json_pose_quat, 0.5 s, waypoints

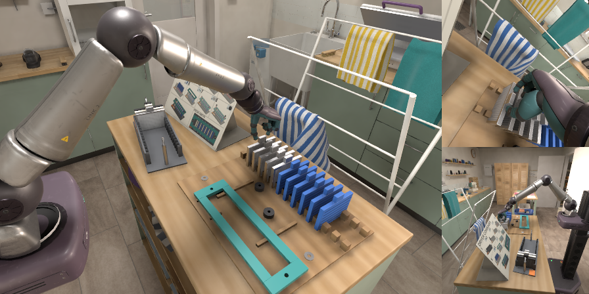R 726 156 124, 0 0 -100, 99 10 0, 23, tips 15 20 124, 15 73 125, 6 43 74, -10 40 66, -22 39 59. Base. Camera 257 -480 639, 35 72 -59, 90 -44 0
{"arm": {"position": [0.726, 0.156, 0.124], "rotation": [0.000, -0.671, -0.742, 0.002], "gripper": 0.023, "thumb": [0.015, 0.020, 0.124], "index": [0.015, 0.073, 0.125], "middle": [0.006, 0.043, 0.074], "ring": [-0.010, 0.040, 0.066], "little": [-0.022, 0.039, 0.059]}, "base": [0.000, 0.000, 0.000]}

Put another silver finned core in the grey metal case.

{"arm": {"position": [0.726, 0.156, 0.108], "rotation": [0.000, -0.671, -0.741, 0.001], "gripper": 0.013, "thumb": [0.015, 0.026, 0.124], "index": [0.015, 0.067, 0.126], "middle": [0.006, 0.043, 0.075], "ring": [-0.010, 0.041, 0.066], "little": [-0.021, 0.039, 0.059]}}
